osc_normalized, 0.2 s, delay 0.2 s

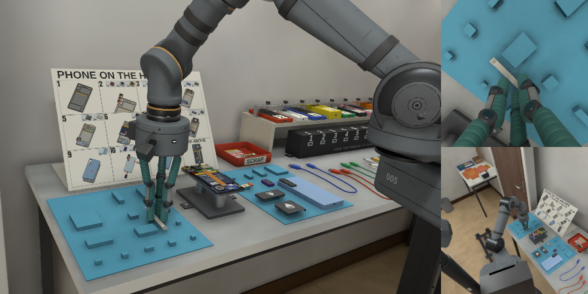R 509 -251 20, 0 -1 -100, 97 23 0, 15. Base. Camera 647 439 390, -34 -89 -30, -94 32 10

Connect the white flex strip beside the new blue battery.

[-0.208, -0.096, 0.129, 0.007, -0.001, 0.010, 0.86, 0.000, 0.000, 0.000]
